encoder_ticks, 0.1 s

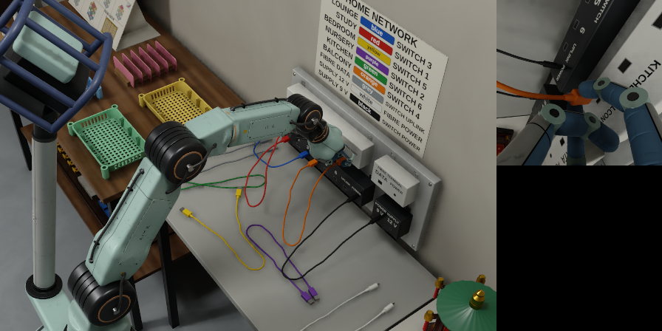R joints -2 17 77 -7 42 8, 657 4 230, 52 -6 -85, 85 -2 53, 20, tips 0 29 103, 13 1 143, -12 1 143. Torso joints 114. Base. Camera -269 -919 1465, 40 59 -70, 83 -56 1
2023,2245,2926,1963,2526,2140,20,0,29,103,13,1,143,-12,1,143,114,0,0,2048

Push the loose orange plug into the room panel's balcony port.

2021,2253,2914,1952,2526,2153,16,0,28,103,-10,-3,130,9,-1,131,114,0,0,2048
